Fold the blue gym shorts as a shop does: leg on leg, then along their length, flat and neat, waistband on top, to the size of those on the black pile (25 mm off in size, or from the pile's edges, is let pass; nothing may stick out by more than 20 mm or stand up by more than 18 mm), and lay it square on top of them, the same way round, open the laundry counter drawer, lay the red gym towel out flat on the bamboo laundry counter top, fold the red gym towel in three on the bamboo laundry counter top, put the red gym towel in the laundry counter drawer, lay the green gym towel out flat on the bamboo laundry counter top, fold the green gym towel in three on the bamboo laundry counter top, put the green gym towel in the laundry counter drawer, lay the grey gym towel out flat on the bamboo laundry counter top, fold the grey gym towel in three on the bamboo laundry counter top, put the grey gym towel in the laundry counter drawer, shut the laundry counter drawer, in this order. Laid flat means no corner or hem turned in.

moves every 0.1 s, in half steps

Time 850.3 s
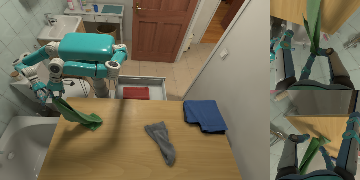C555 R345716377541571443585494553040t500473623i596500609m500527623r406500610e270704450 L384672354467587463590516458000t500511623i575500622m500498624r425500622e470646389

R520510515498510500500 L480502503498504500500
R512504508
L496496502
L500496502500502500500
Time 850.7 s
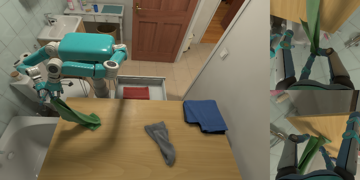C555 R347717378539571441586494550040t500473623i596500609m500527623r406500610e271707449 L382672354467587463589516457000t500511623i575500622m500498624r425500622e468647389

R500498502
hold
hold
hold
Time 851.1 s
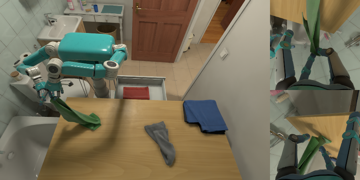C555 R347717378539571441586494550040t500473623i596500609m500527623r406500610e271707449 L382672354467587463589516457000t500511623i575500622m500498624r425500622e468647389

hold
hold
hold
hold
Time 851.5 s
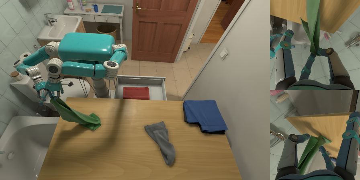C555 R347717378539571441586494550040t500473623i596500609m500527623r406500610e271707449 L382672354467587463589516457000t500511623i575500622m500498624r425500622e468647389

hold
hold
hold
hold
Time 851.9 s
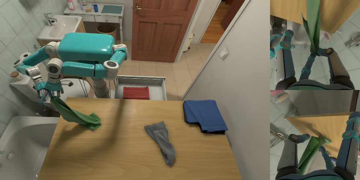C555 R347717378539571441586494550040t500473623i596500609m500527623r406500610e271707449 L382672354467587463589516457000t500511623i575500622m500498624r425500622e468647389

hold
hold
hold
hold
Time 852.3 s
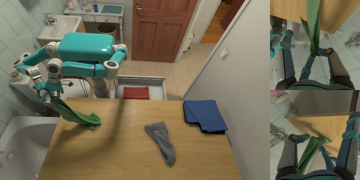C555 R347717378539571441586494550040t500473623i596500609m500527623r406500610e271707449 L382672354467587463589516457000t500511623i575500622m500498624r425500622e468647389

hold
hold
hold
hold
